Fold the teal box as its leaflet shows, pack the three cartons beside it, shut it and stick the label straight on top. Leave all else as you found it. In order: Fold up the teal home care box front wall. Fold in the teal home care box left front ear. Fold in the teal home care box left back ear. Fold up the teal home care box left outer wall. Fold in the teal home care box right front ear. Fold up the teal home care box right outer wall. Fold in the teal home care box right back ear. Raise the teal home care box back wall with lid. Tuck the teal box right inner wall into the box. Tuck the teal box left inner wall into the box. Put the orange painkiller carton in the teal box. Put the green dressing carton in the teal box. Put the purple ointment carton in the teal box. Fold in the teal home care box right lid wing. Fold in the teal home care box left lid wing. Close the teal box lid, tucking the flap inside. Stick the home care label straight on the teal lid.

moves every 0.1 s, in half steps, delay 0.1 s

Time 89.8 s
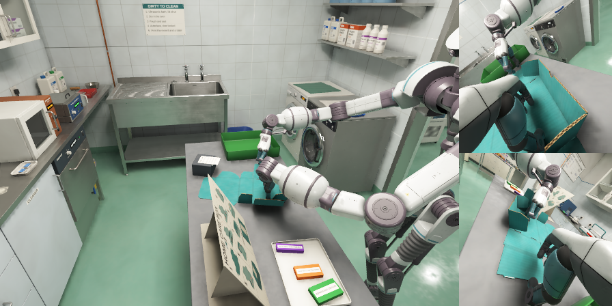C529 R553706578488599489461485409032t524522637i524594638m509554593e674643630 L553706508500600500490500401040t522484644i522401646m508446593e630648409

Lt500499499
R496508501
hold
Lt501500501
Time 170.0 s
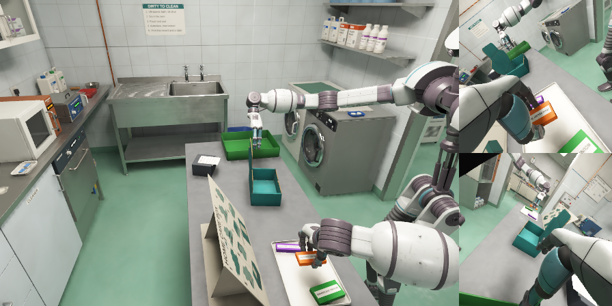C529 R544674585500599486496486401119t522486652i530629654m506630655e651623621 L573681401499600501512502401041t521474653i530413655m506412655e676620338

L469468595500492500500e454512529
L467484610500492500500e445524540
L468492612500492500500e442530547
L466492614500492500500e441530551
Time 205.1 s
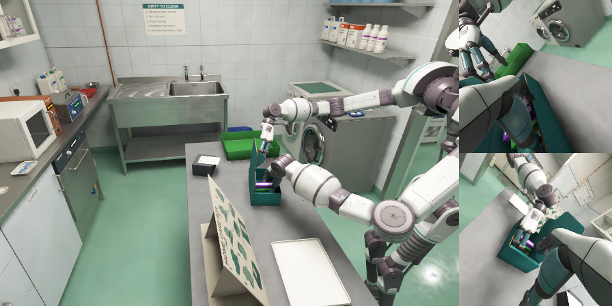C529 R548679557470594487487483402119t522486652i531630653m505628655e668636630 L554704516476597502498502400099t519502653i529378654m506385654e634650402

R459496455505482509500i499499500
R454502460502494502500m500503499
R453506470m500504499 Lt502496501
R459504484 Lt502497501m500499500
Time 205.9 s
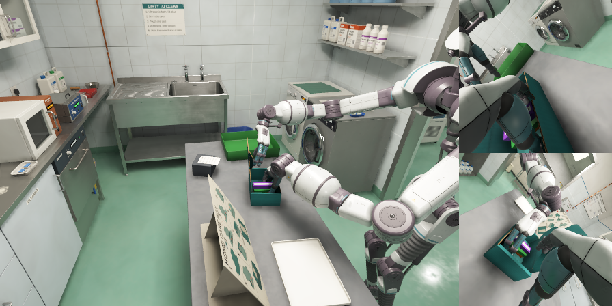C529 R542678549465593487500486401119t522486652i530629653m506632654e659637621 L554704516476597502498502400100t519502653i530378654m506384654e634650402

R554500539
R548502542500500498500m500499500 Lt502496500i500506501
R534502542 Lt502496501
R521504535m500498500 Li500507501
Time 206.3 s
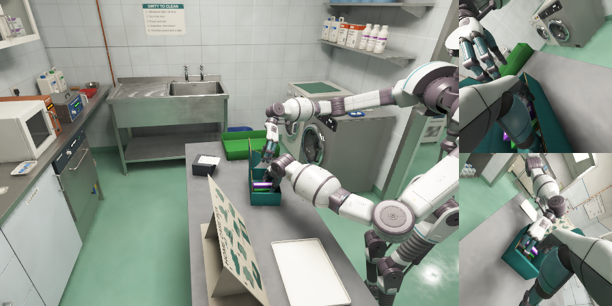C529 R555678558465593487500486401119t522486652i530629653m506632654e672636633 L554704516475597502498502400100t519502653i529378654m506384654e634650402

R507504519 Li500507501
R499504506 Li500506501
Li500507501
Lt503495500m500501500
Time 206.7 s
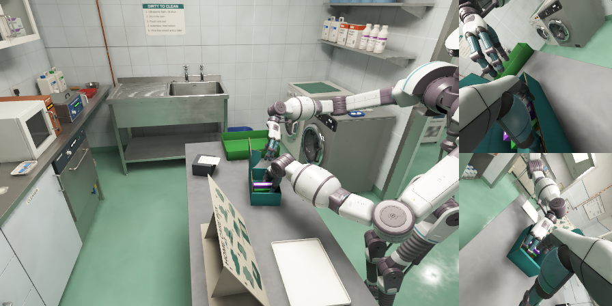C529 R557678561465593487500486401119t522486652i530629653m506630654e674636635 L554704516475597502498501400100t519502653i529378653m506384654e634650402

hold
Lt503495501
R492506501
Lt502496501m500499500
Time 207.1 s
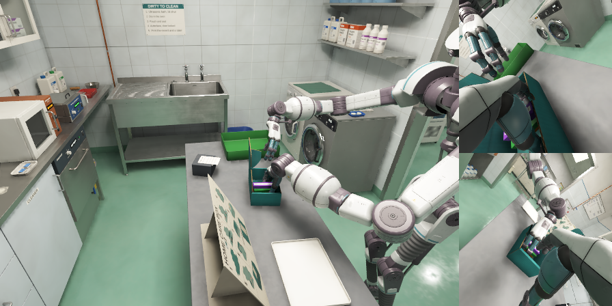C529 R556678561465593487500486401119t522486652i530629653m506630654e674636635 L554704516475597502498501400100t519502653i529378653m506385654e634650402

Lt502497500i501506501
hold
hold
Lt502498501
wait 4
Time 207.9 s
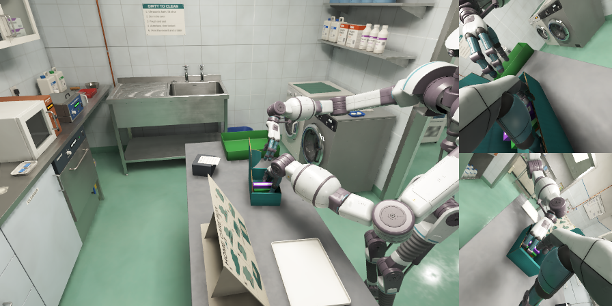C529 R556678561465593487500486401119t522486652i530629653m506630654e674636634 L554704516475597502498501400100t519502653i530378653m506384654e634650402

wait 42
L500508498m500499500
L502488500t502499500i500505501
L502464502t502502500i501503501m500497500
L502442502t501502500i500500501m500498500
L506424497t501504500i500497500m500496500
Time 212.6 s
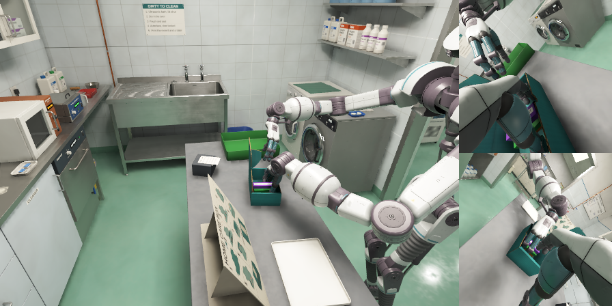C529 R555678561465593487500486401119t522486652i530629653m506630654e674635634 L554698516476597501499501400099t521502653i530382654m505382654e632648401

R503506495t500502501i500498501m500497500 L505414489500500498500t500501500i500500501m500499500e483460482
R499506482502500498500 L498424460503500492500t500503500i500497500m500497500
R497504462505500495500t500505501i500495501m500498500 L493444424506500487500t500501500i500499500m500499500
R497504434509500493500m500497500 L491464396510502482500t500503500i500497500m500497500
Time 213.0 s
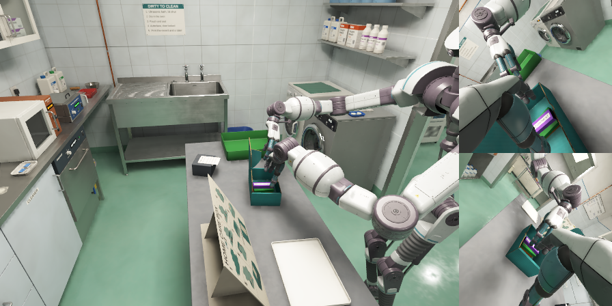C529 R555678559466593487500487401119t522488652i530628654m506628654e672635633 L555681511478598502499502400105t521505653i530379655m505380654e631640393

R496498414511500492500t500505501i500495501 L487470383511502480500t500501500i500499500
R498498401513500490500t499501500i500499500m500498500e444492460 L487474379511500478500t500503500i500497500m500497500
R497504397513500490500t499504500i500496500m500496500e439492452 L487476385513498480500t500501500i500499500
R496516400511500490500t500503500i500496500m500494500 L476468406521488491500t500503500i500497500m500497500
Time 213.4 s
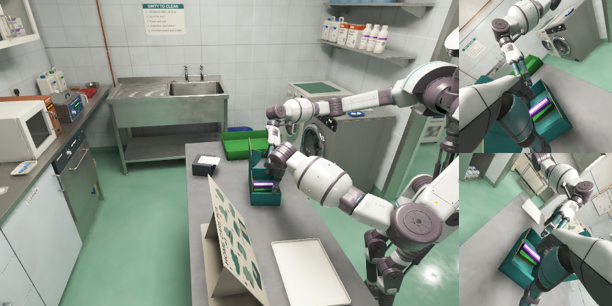C529 R555678540472596496499495400112t521492653i530623655m506626654e660634624 L553673486491599511499510401110t521508653i530377655m505377654e637637380

R494534404507500493500i500495500 L464462432530474500500t500501500i500499500m500499500
R492552418i500496500m500494500 L454462464538460511500t500502500i500498500m500497500
R493566434 L448462491543450518500e559536463
R495568462t500497500i500499500m500499500 L447462510546444524500t500502499i500498499m500497500
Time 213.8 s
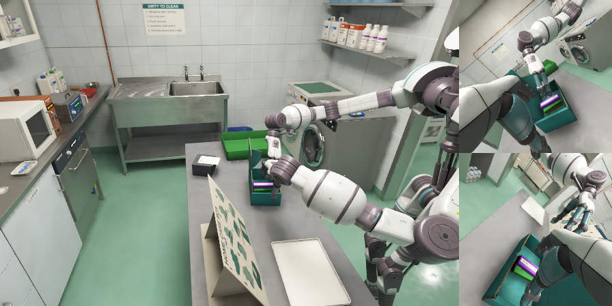C529 R553686520476597500499500400101t522496655i530617655m506618654e652639611 L544664475484593532520535408115t521510653i530374655m505374654e648641370

R498566486t500504501i500495501m500497501 L446462516546444526500t500501500i500499500
R500566498t500499499i500501500m500499500 L456472518540454523500t500503499i500497499m500498500
R500564500t500502499i500501500 L466478517531464520500
R498552500 L481488511518478512500
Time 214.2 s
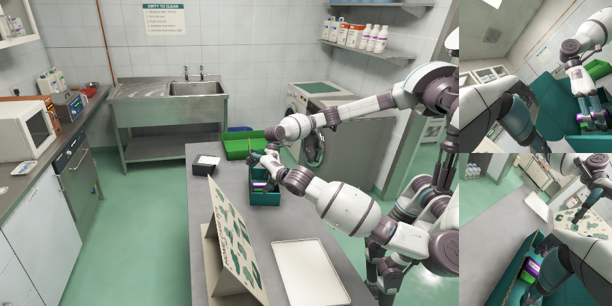C529 R553700517476597500499500400098t522497654i530615655m506616655e653645607 L532655478456576547541564435119t521512652i530372654m505372654e656651370

R500540500t500502499 L495500505
R500532500t500505501i500497500m500498500e501504496 L498502500
R500536502t500512502i500492501m500496501e501506496
R500538502t500503500i501501500m500501500
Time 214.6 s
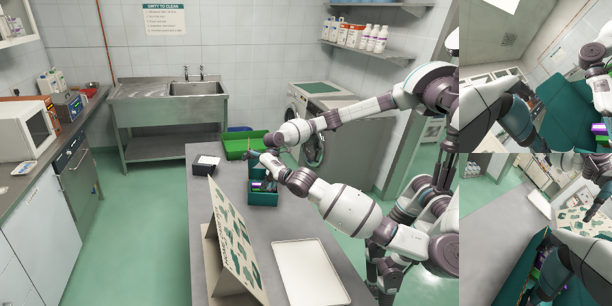C529 R553705516475597498499498400099t521497653i529616655m506616654e654646606 L531654479450572548543569441119t521513652i530371654m505371654e657652371

Rm500502500 L494508501500500500500
Rt502504500
Ri503502500
Rt503505501
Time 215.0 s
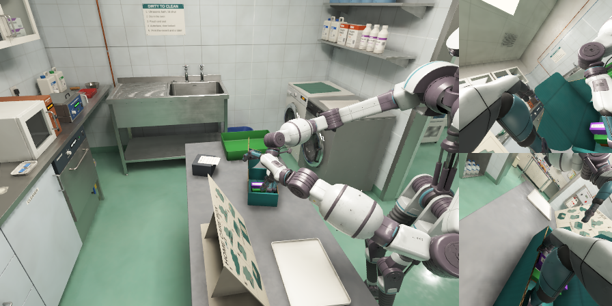C529 R553705516475597498499498400099t519497652i528616655m506616654e654646606 L532655479450572548543569441119t521513652i530371654m505371654e658653371

Ri504502500
Rt504506501 L490498499
Ri505502500 L486496500
Rt505507501 L486496500
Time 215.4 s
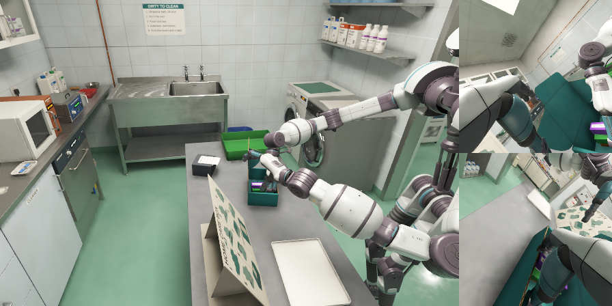C529 R553705516475597499499498400099t520497652i529616654m506616654e654646607 L531654479450572548543569441119t521513652i530371654m505371654e657653371

hold
Rt505507502
Rt505508502i504501501
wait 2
Ri504501500
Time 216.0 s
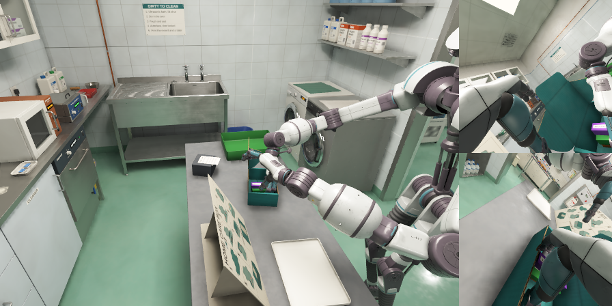C529 R553705517475597499499498400098t521498653i530617655m506616654e654646607 L531654479450572548543569441119t521513652i530371654m505371654e657652371

Rt505508501
Ri504500500
Rt505509501
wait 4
Rt504510501
Ri503499501
hold
hold
hold
Ri503498500
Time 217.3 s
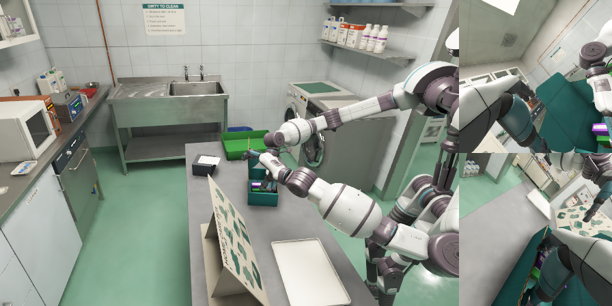C529 R553705517475597499499498400098t521498653i530617655m506616654e654646607 L530653479450572548542569441119t521513652i530371654m505371654e657652371

Rt504510501
hold
Rt504511502
Ri503497501
hold
Rt504512501
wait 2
Ri502497501
Ri502496501
Rt504512501
hold
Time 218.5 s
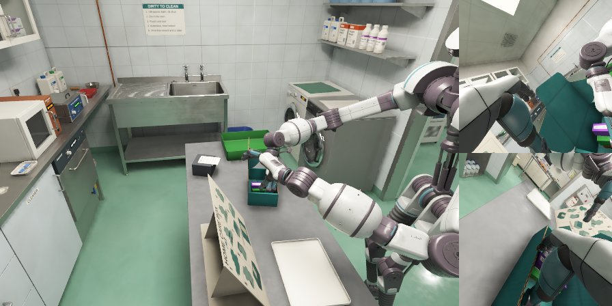C529 R553705517475597499499499400098t521498653i530617655m506616654e654646607 L530653479449572548542569441119t521513652i530371654m505371654e657652371

Rt504513501
hold
Ri502495501
hold
hold
hold
Rt504514502
hold
Ri502494501
hold
hold
hold
Rt504515501i502494501
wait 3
Ri502494501
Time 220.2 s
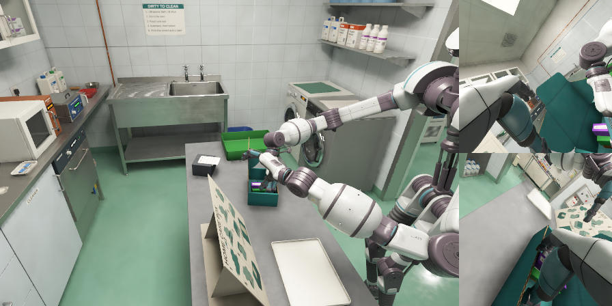C529 R553705517475597499499499400095t521501653i530617655m506616654e654646606 L530653479449572548542569441119t521513652i530371654m505371654e657652371

Ri502494501
Rt504510501
hold
Rt504506501
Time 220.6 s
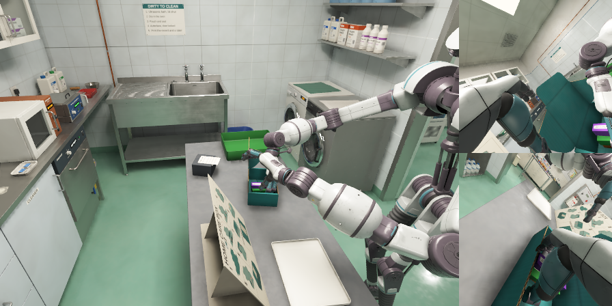C529 R553705516475597499499499400091t522505654i530615655m506616654e653646606 L530653479449572548542569441119t521513652i530371654m505371654e657652371

R501540504t504504501
Rt504502500i502496501
Rt504501500
R501540504502500498500t504499500i502497501
Rt504498500
Rt504497500i502498500
R501540506t504496500
Rt505495500i502500500
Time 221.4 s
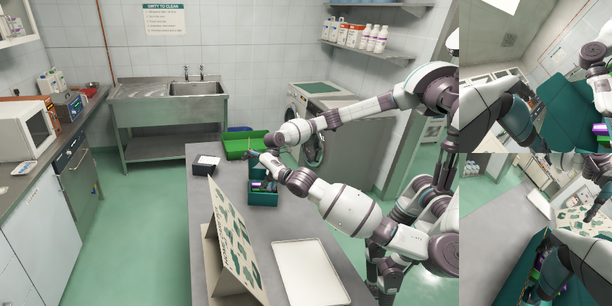C529 R553705516475597499499499400090t521505653i530614655m506616654e653646606 L530653479449572548542569441119t521513652i530371654m505371654e657652371

Rt505495500
Rt505494500
Rt505493500i502501500
Rt505492500i502502500
Rt505491499
Rt505490499i502503500
Rt505490499i502504500
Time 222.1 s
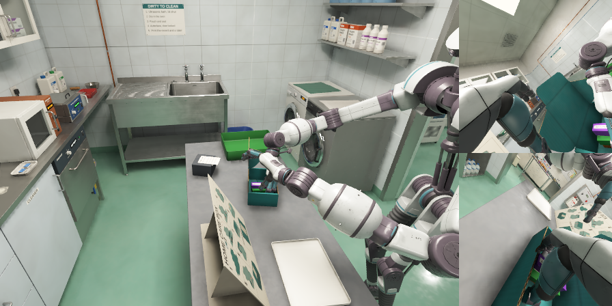C529 R553705516475597499499499400094t521501653i530614655m506616654e653646606 L530653479449572548542569441119t521513652i530371654m505371654e657652371

hold
hold
Ri502504500
hold
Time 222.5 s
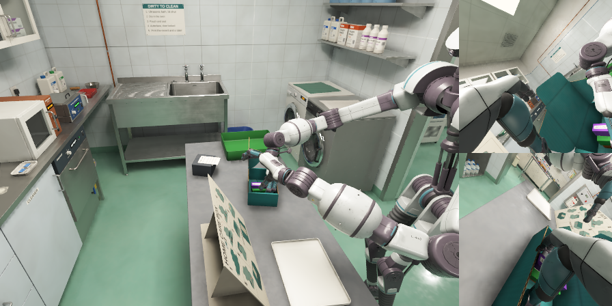C529 R553705516475597499499498400099t522497653i530616655m506616654e654646606 L530653479449572548542569441119t521513652i530371654m505371654e657652371

Rt503498500
hold
Rt503499500i503504500
hold
Rt503500500i503505500
hold
Rt502500500
Rt502500500
Rt502501500
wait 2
Rt502501500
Rt502502500i503504499
hold
Rt502502501
Rt501503501
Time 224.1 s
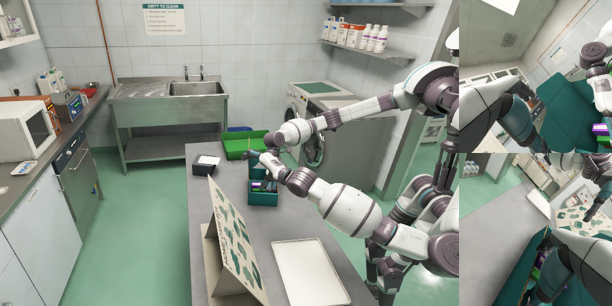C529 R553705517475597499498499400099t522498653i530617654m506616654e654646607 L530653479449572548542569441119t521513652i530371654m505371654e657652371

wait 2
Rt501504501i503503500
Lt501497501i500502501m500502500
R500536500 L492506513500502500500t501500500i500501500m501500500
R500534500 L489506536500504500500t500497501i500502501m500502500
R500532500t501504501 L486506559500508500500t500501500i500499500m500499500
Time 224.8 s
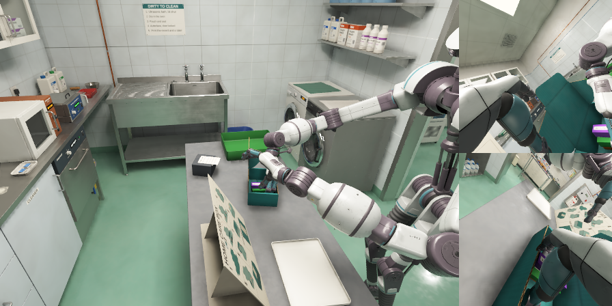C529 R553705516475597499498499400098t522498653i530617654m506616654e654646607 L530653482450572549541569441119t521512652i529373654m506372654e655653374

Rt501505501 L484508573500510500500t500498501i501500500m500502500
L485508577500512500500t501500500i500501500m500499500
R500532500i503502500 L487506575502514502500t500501500m500501500
L489508562503522504500t500498500i500497499m500502500
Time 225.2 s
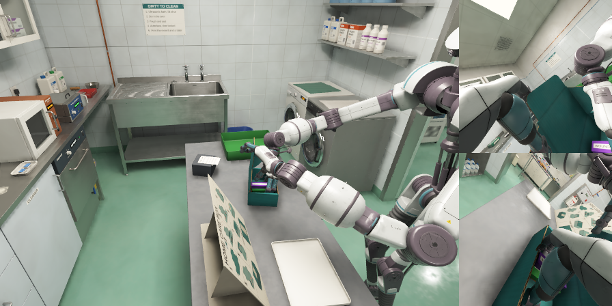C529 R553705517476597499498499400098t522499654i530618654m506616654e654646607 L528653497453571553536570438116t522511653i530376655m506373654e649654382

L490510546505530503500t500495501i500497499m500502500
L496508527505532509500t500491502i500499500m500502500
Rt500505500 L501506508505530518500
Ri502501500 L508508499504522528500
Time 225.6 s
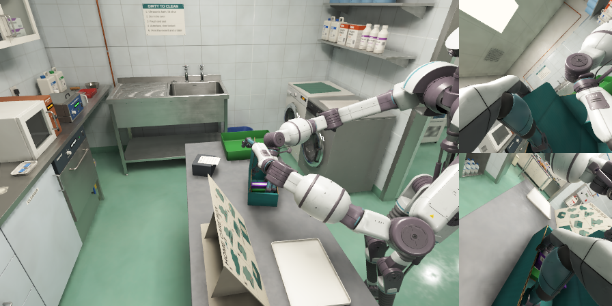C529 R553705517476597499498499400098t522499653i530618654m506616654e654646607 L529653506462566565515574434113t524509653i529376655m506375654e644659397

L514510496503514536500t498493502i501501500m500501500
L516514498500510540500t497492503i501503501m500502501
Rt500506501i502500501 L516516498498508541500t496491502e527534516
L514520500496510539500t494490502i501504501m500502500e520526515
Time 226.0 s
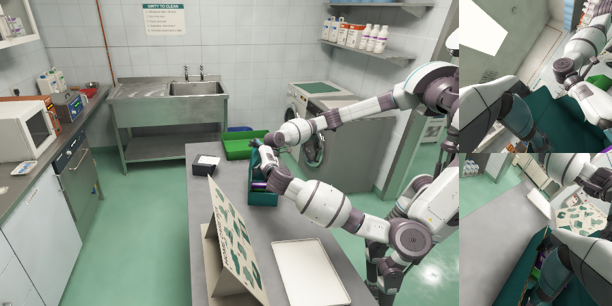C529 R553705517475597499498499400098t522498653i530617654m506616654e654646607 L533654505451554568489574434111t528507654i529375655m506376655e650667401

L510520499493514537500e510516517
Ri503500500 L506520497490516532500e500504512
Rt500507501 L502520498488516526500m500501500
L500518498485514520500t493494500
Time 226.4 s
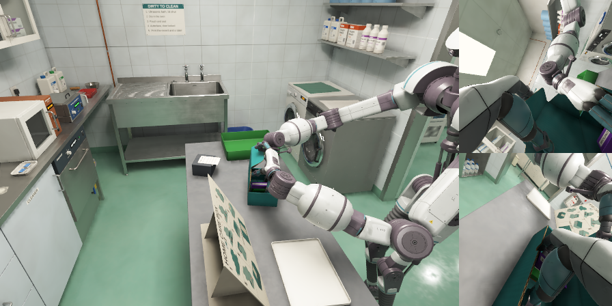C529 R553705517475597499498499400098t522498653i530617655m506616654e654646607 L536657505446547570468565431104t528502655i528379656m506378655e651668402

L498518498482514519500i501501500
L496520499482512519500
Ri503499500 L496520499482510519500t493495500i502502500m500502500
L496514499490506512500i502503500
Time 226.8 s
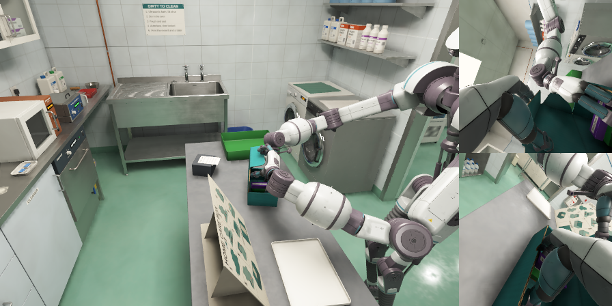C529 R553705517475597499498499400098t521499653i530617654m506616654e654646607 L537659504445549568456552427099t528499655i528380656m506379655e649666401

L493506497500498502500t493496500m500502500
Rt500508501 L491500493511492492500i502503501m500502500
Ri503498501 L490496489519488489500t495497500i501503501
L490494483520484487500i501504501m500502500
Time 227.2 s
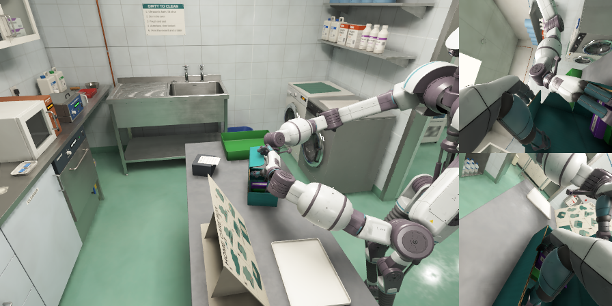C529 R553705517475597500498499400098t521499653i530618654m506616654e654646607 L536658504443546568462559428094t523495655i529380656m506381655e652669401

L486490472520484487500
L477486451515490492500e514506486
Ri503497501 L467486428i500503500e498488474
Rt500508501 L459484411499498496500t498502499i500501500e489474465
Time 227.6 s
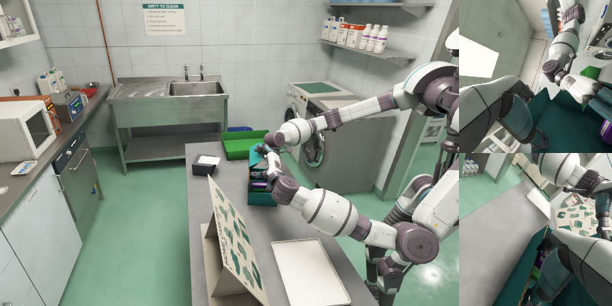C529 R553705517475597499498499400098t521499653i530618654m506616654e654646607 L533654494441543568472568433090t523493655i529383656m506382655e655670398

L459482409497496492500t498506499i500499499m500499500e486466460
Ri503497501 L465484412489490479500t498512498i500494499m500496500e487452437
L475490423480482460500t499512499m500495500e485432411
Ri502497501 L480496434472476447500
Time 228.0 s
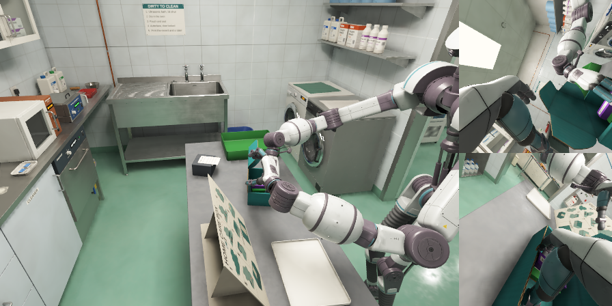C529 R553705517476597499498498400097t521499653i530617655m506616654e654646607 L527651477443553562484567428100t521501654i529380655m506380655e653663390

L489500449469474442500
L490502459469474440500
L490506459467472438500
Rt502505501i502498500 L488506459469474442500
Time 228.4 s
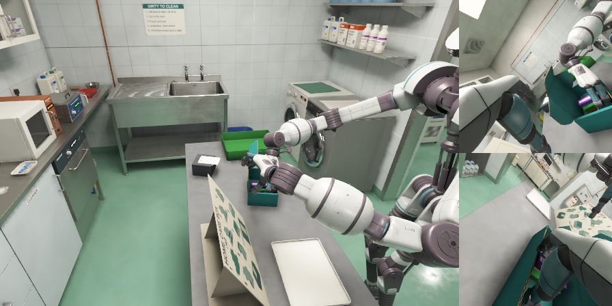C529 R553705516475597499498498400094t520502654i530616655m506616654e654646607 L526652463468589533530542415109t521507654i529378655m506377655e644637371

L489504463474478449500
Rt503503500 L491506477483484466500
Rt504502500 L493502491492492485500
hold
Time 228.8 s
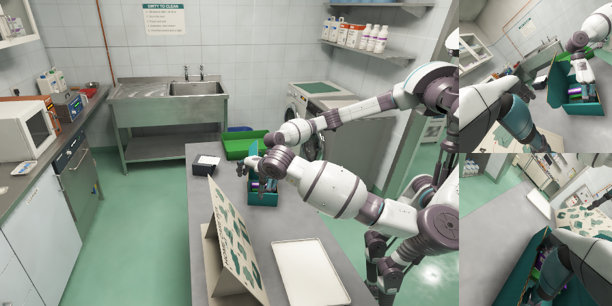C529 R553705516475597499498498400094t519502653i530616655m506616654e654646607 L526652457490598518549521415109t521507654i529378655m506377655e638627371

Rt504502500
Rt505501500
Rt505501501
Rt505501501
Rt505500501 L496508503
Rt506500501i502499500 L497512505
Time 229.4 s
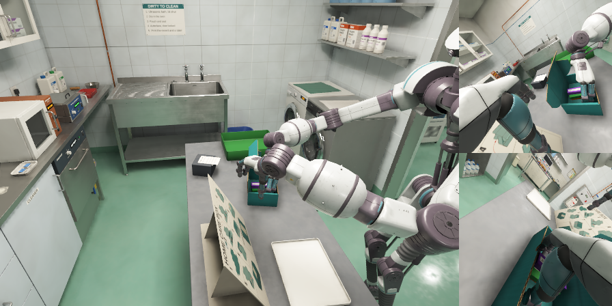C529 R552705516475597499499498400094t520501653i530616655m506616654e653646606 L526652457489598518549521415109t521507654i529378655m506377655e638627371

hold
Rt506499500 L496506501
Rt506499500i502500500
Rt506499500
